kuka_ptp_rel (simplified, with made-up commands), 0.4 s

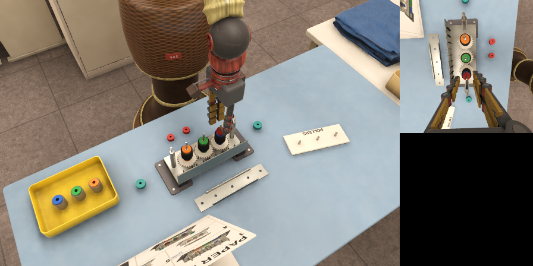R joints -11 20 34 86 0 40 -103, 607 110 134, 0 0 -100, -92 -40 0, 35. Torso joints 262. Base. Camera 1100 -4 817, -56 6 -82, 12 99 0

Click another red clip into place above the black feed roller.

PTP_REL {A1 3.96, A2 -6.40, A3 1.50, A4 6.45, A5 0.07, A6 -1.51, A7 -4.02}
